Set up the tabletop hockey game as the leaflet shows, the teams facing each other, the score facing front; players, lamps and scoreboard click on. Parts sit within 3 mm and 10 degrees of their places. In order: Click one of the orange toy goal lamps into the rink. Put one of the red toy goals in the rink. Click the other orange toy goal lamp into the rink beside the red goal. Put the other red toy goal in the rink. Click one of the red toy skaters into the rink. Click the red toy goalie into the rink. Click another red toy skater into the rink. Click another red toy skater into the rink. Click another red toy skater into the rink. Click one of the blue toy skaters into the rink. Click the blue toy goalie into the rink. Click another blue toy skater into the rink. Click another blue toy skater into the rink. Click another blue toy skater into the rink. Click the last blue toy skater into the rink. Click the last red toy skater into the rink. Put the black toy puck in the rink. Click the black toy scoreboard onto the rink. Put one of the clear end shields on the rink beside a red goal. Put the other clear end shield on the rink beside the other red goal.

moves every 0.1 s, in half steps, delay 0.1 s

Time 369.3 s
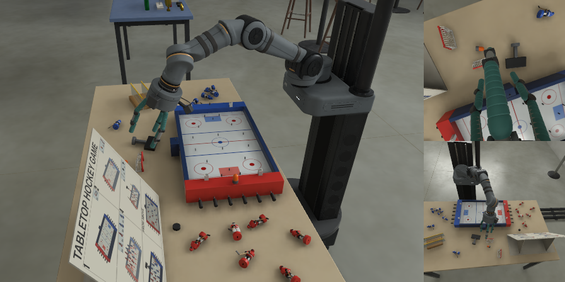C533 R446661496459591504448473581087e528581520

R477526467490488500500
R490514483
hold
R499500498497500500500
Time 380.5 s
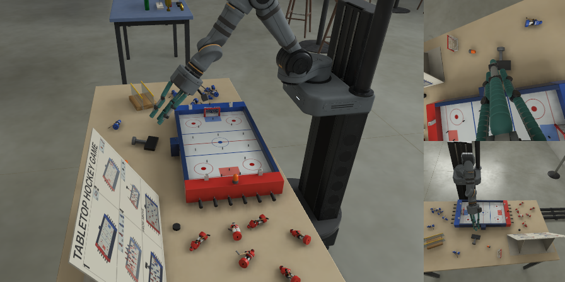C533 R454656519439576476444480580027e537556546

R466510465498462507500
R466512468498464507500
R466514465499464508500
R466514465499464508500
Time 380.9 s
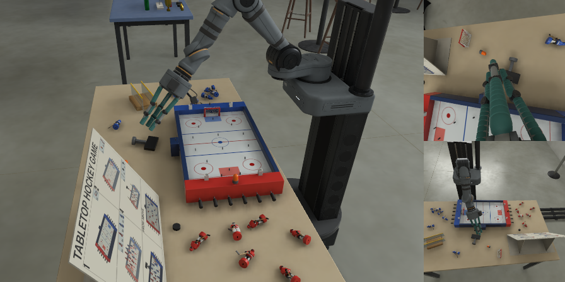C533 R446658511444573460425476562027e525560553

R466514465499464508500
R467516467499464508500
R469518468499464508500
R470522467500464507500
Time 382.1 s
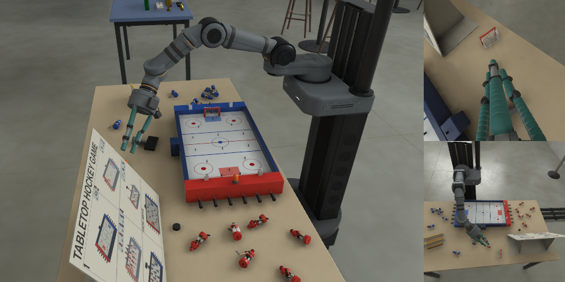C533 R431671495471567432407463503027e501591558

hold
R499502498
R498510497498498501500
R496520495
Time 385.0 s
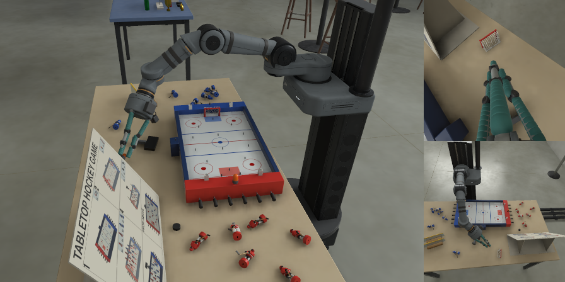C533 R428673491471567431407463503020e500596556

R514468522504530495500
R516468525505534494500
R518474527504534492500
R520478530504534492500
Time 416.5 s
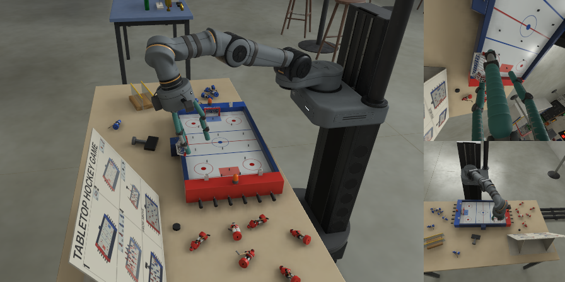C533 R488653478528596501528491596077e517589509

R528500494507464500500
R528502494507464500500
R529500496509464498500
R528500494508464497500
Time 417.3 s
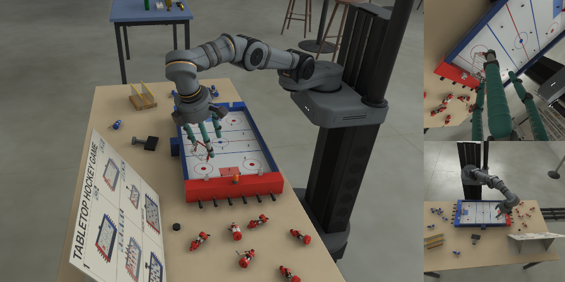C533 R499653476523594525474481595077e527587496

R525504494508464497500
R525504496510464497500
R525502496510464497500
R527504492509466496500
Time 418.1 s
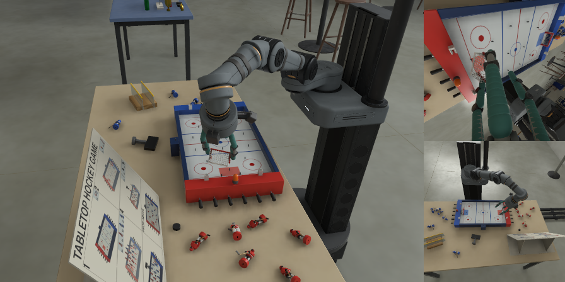C533 R510655473508588547428473564077e539585485

R519514496512466496500
R519516496511468494500
R516518495511470494500
R512522496508476497500
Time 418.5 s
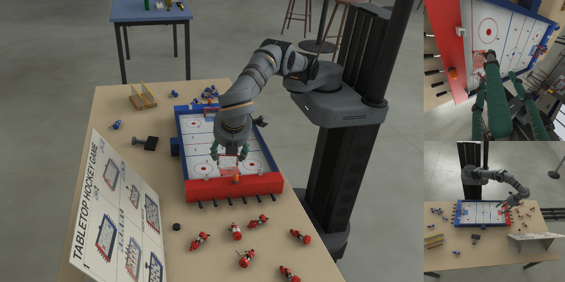C533 R515658471498583555413472540077e546585480

R509524498504484499500
R504520499502492499500
R502512499
R500506500500500500500
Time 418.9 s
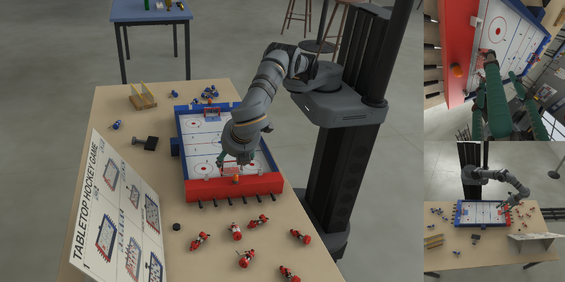C533 R517663471492581558408472527077e549587478

hold
R500500500
hold
hold
R498502497
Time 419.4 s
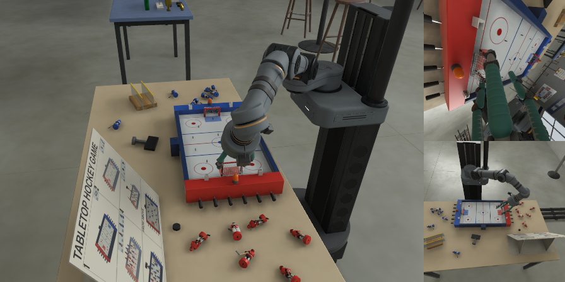C533 R517663471492581558408472526077e549587478

R496502495500498500500
R498502497
R500502497
R502506499
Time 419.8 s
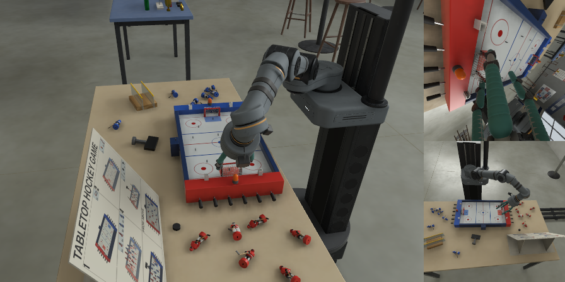C533 R516664470491581558408472526077e549588477

R500510500
R498510501
R500510500
R500508500
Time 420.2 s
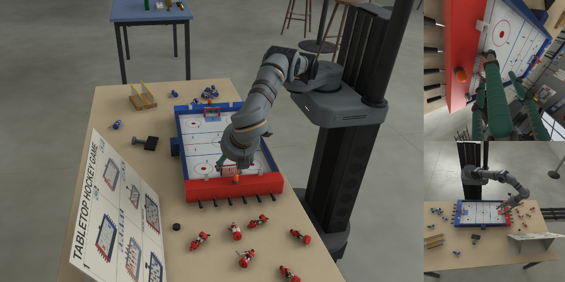C533 R516666470491581558408471526077e549588477

R500506500
R500506500
hold
hold
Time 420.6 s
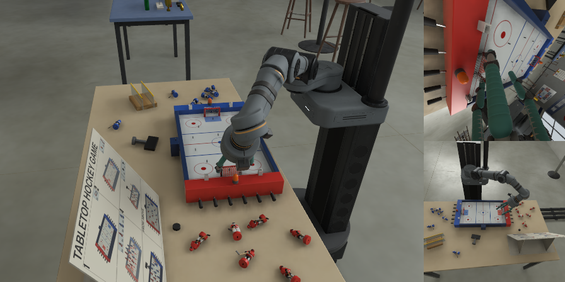C533 R516667470491581558408471526077e549589477

hold
hold
R500500500500500500500
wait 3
R500500500500500500511
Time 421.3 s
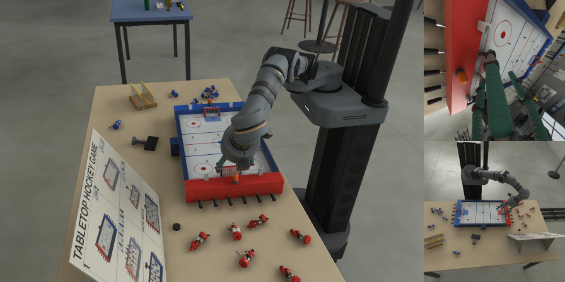C533 R516667470491581558408471526077e549589477

hold
hold
hold
hold
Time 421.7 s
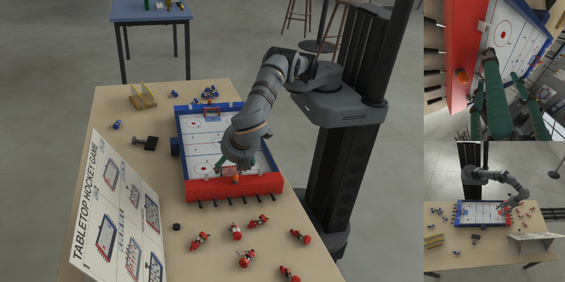C533 R516667470491581558408471526088e549589477

hold
R501494494
R504480482
R507466470497498500460
R509460463490494503460
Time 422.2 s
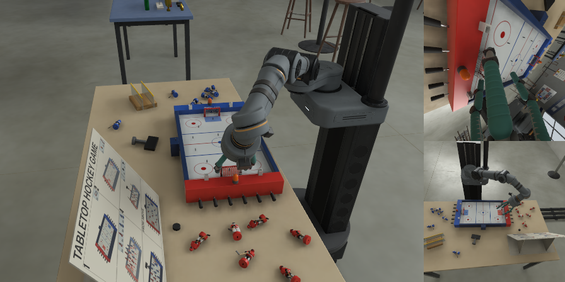C533 R517664467491581558408471526088e549589476

R509462458482492506460
R511468454475490506460
R513478448469488508462
R515486444468488511500
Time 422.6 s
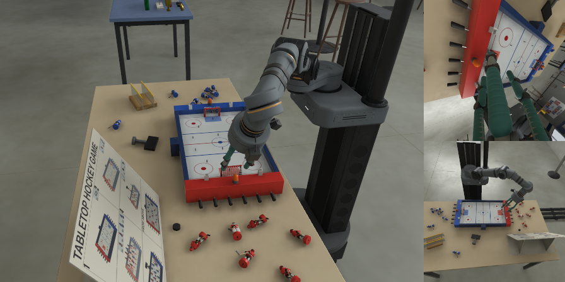C533 R519656457483588544407471524062e554582477

R515490441467488510500
R514496439467486510500
R514500439467486510500
R514502439467486510500
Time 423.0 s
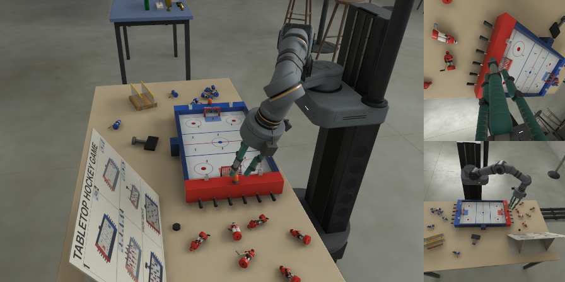C533 R521655444472594520408467522037e558575484

R513504438466486508500e509492536
R513506438466486508500e508500534
R514510439467488510500e511504532
R514512439466488511500
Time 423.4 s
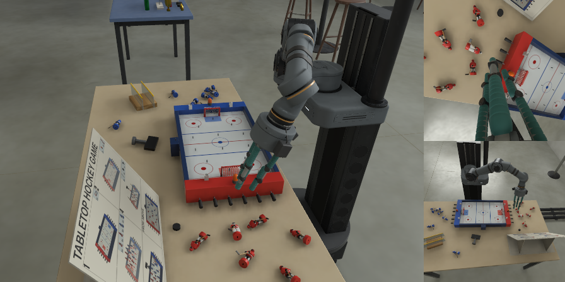C533 R524656431463593494409465521037e562573490

R514512439466486511500
R511514442467486510500
R511518442467486510500
R511522442467486510500
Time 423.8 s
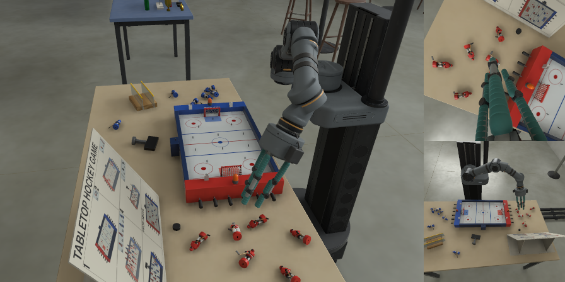C533 R527659417457585469410462521037e564576495

R509524443467486510500
R506528445466486511500
R503532450466484511500
R502536456469486508500
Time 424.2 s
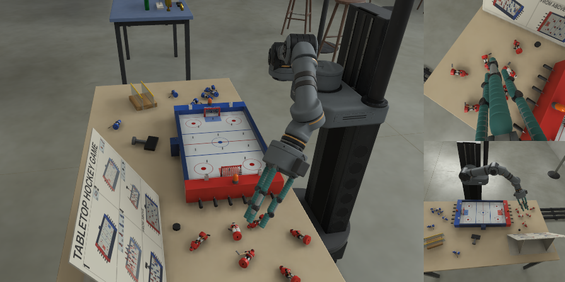C533 R529664405454570446411459522037e566586498

R499534466473488508500
R499528476480490507500
R498520487488494504500
R496510495494498502500
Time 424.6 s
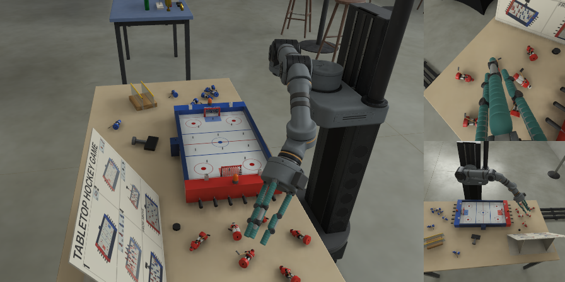C533 R529671398456558432412458522037e566603502

hold
hold
hold
hold
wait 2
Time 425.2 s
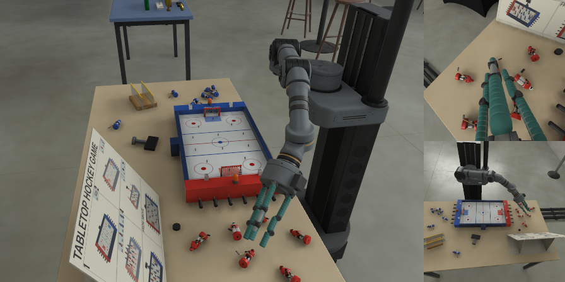C533 R528671398456557430412458522037e566606503

hold
R494516495497500500500
R489530488
R489534486
R494530485
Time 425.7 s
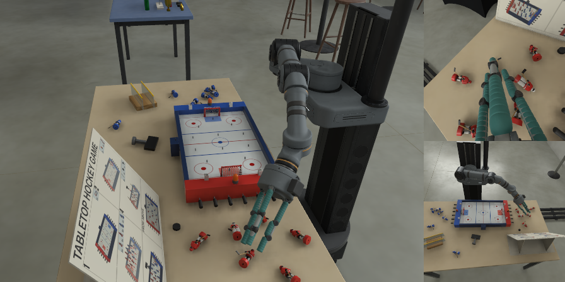C533 R527676396456556430412458523037e565610503

R494520489
R495510494500500500488
R496504495
hold
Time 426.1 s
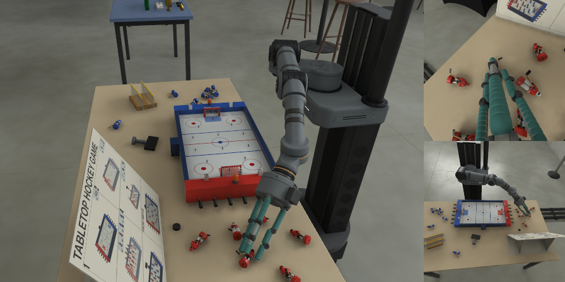C533 R526680394456556430412458522034e564615500

hold
hold
R502500499500500500492
hold
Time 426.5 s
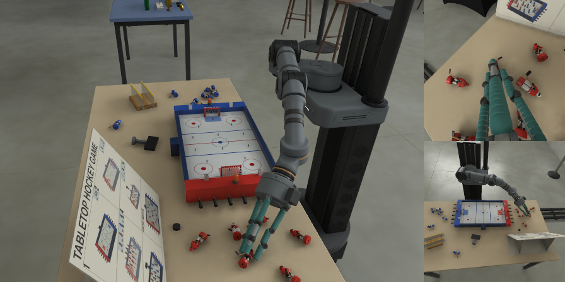C533 R525680394456556430412458522030e564615500

hold
R498498501
R498484501
R500470500
R503466500
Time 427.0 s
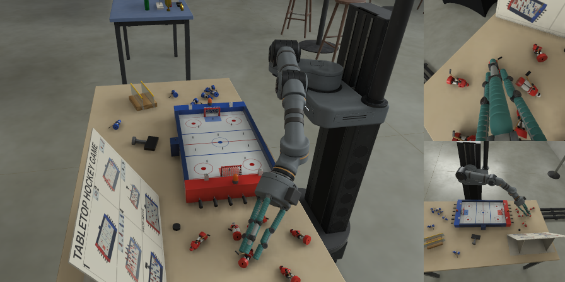C533 R525678394456556430412458523030e564614500

R501474502
R500486500
hold
hold
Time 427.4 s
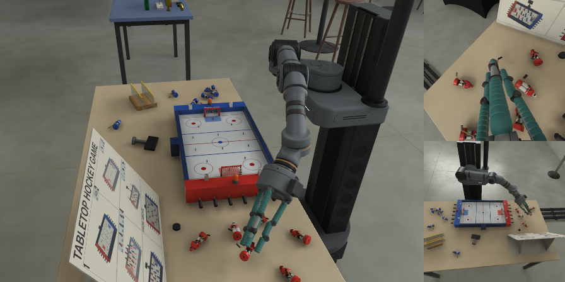C533 R526673394456556430412458522030e564609500

hold
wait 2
R502498499
hold
R500500500
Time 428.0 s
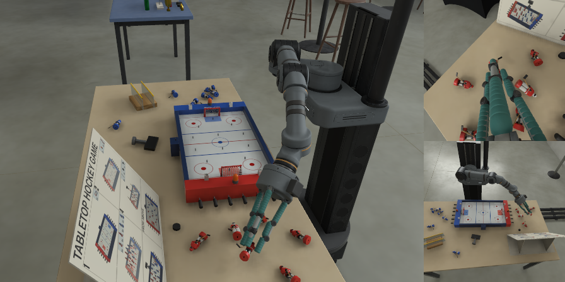C533 R526673394456556430412458522030e564609500

hold
hold
R497484510497508490500
R494470522496516481500
R488466531496520475500
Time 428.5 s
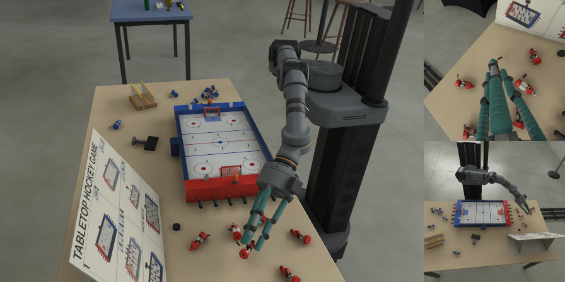C533 R525670395456557431411463527030e564608501

R487470535498520471500
R487474535497522470500
R485478539497524470500
R484482545497522470500
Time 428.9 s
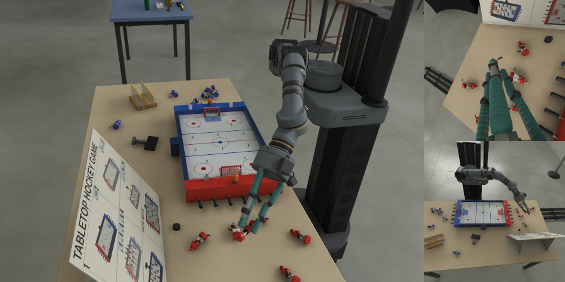C533 R523664403458563435411483542030e563596505

R484484545497522470500
R484486545496522471500
R482488546496524471500
R485490546496522468500
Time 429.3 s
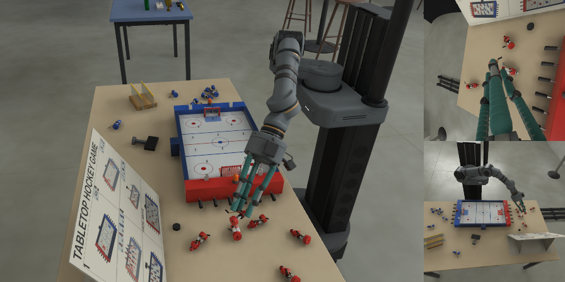C533 R520661413462570439418505557030e560587510

R483490548497522470500
R484492545497522470500
R484492545497522470500
R485492546497522470500
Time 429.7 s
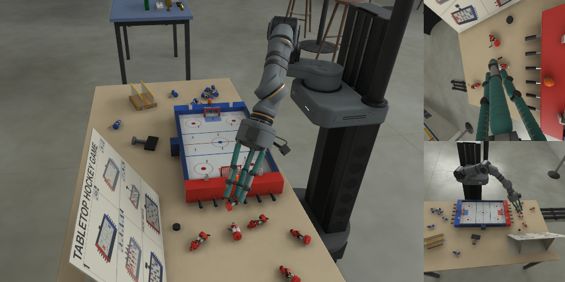C533 R517658423468575442433525570030e556578516

R485494546496522471500
R485496546496522471500
R485496546497522470500
R483496548497522470500
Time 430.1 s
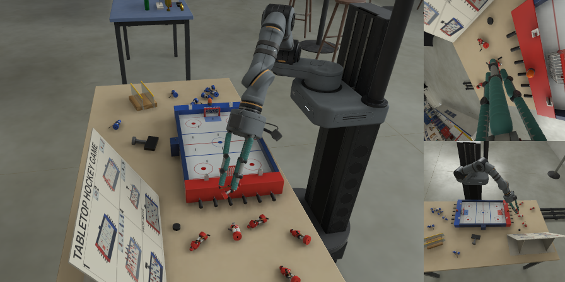C533 R514657434475579444453541578030e552571522

R485494546497522470500
R487496545494522469500
R485496544494522469500
R484496545496522471500
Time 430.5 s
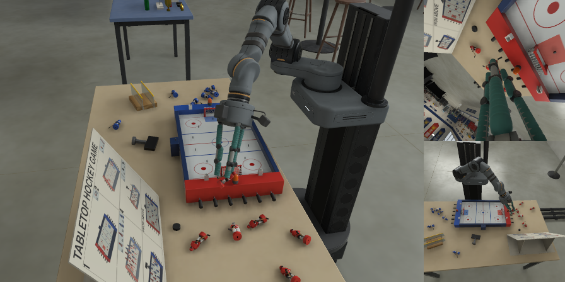C533 R510656444484581444477552582030e548568530

R484496545496522471500
R485498546496522468500
R483500548496522468500
R482500546496522471500
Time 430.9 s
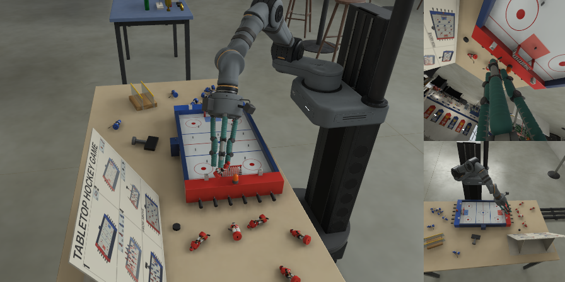C533 R507655455493582443504558582030e545568538

R482500546496522471500
R485500546496522471500
R485502546496522471500
R485504546496522471500
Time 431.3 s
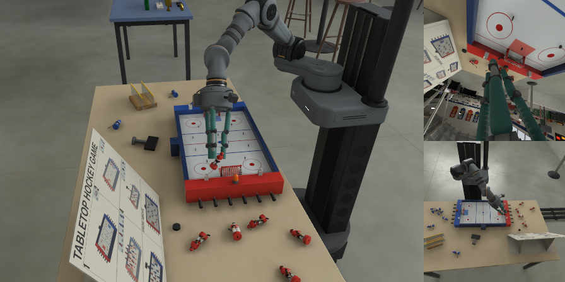C533 R504655465500580440531557576030e541568546

R482504546497522470500
R484506545497522470500
R484508545496522471500
R485510544496522471500
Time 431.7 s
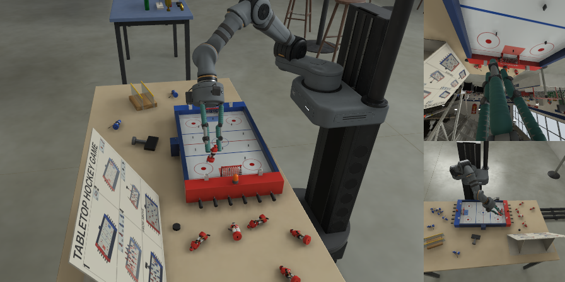C533 R501656475507577436555550566030e537570553

R484512542496522471500
R485520539496520471500
R487524535495520474500
R490526527497516480500
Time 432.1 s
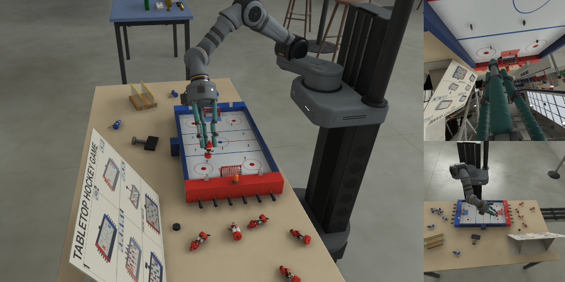C533 R498660484513571431575539554030e532573559

R494526519498510487500
R497522510500504493500
R498516504e497514502
Re500508500
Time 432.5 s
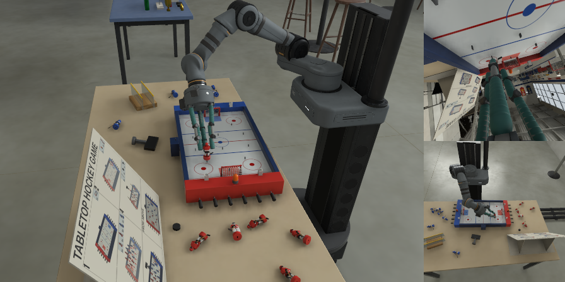C533 R497665488514569429582532548030e528577562

hold
hold
hold
R500502500500502500500
R501504502501502502500
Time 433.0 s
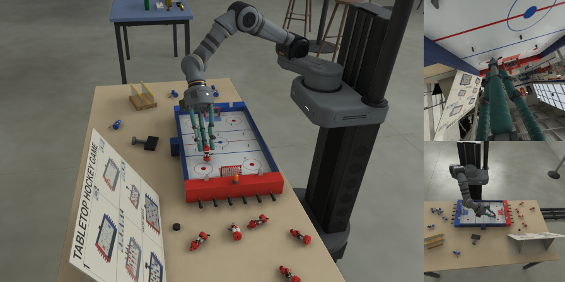C533 R497666488514569429582533548030e528578562

R503508500501502502500
R500510500
R500510500500500500490
R500508500
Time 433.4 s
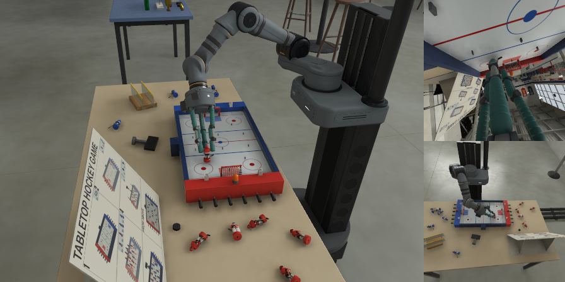C533 R497667488513570429582533547030e528578562

R500508500
R500508500
R500508500
R500510500
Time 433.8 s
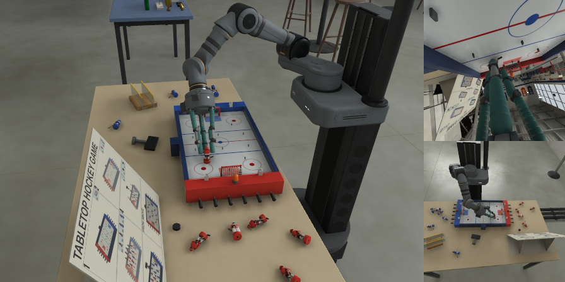C533 R497668488513569429582533547030e528579561

R500512500
R500514500
R500516500
R500518500
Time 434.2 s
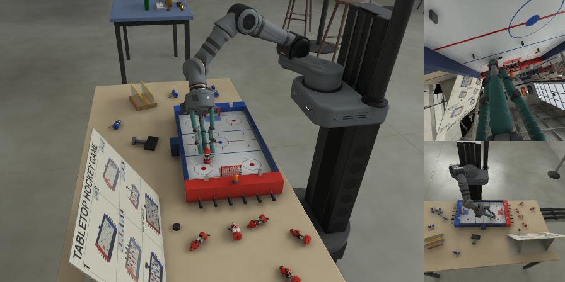C533 R497669488513568428582533547030e528580562

R500520500
R499502498503500500500
hold
hold
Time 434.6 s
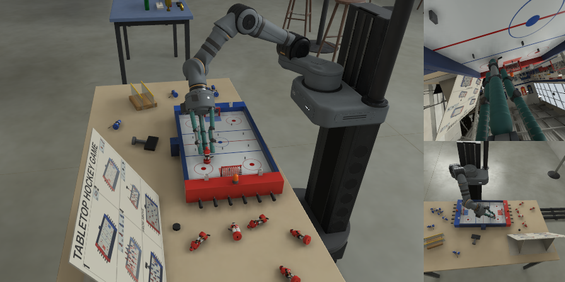C533 R497669488513569428582533547030e528580562

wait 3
R500500500
hold
hold
R500500500501500502512
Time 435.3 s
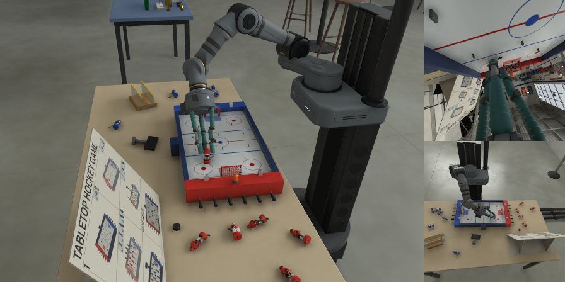C533 R497669488513569429582533547030e528580562

hold
hold
hold
R498490507
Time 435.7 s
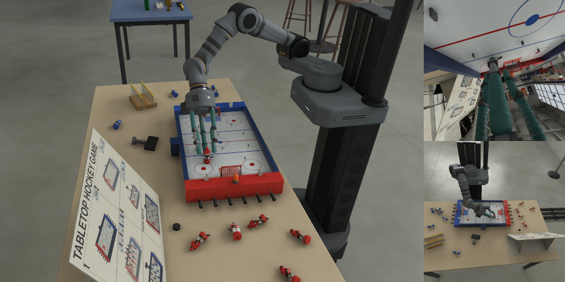C533 R497668488512569429582534547041e528579561

R496468521500498500500
R496446525498494504495
R501430514497488510500
R506424491496482515500
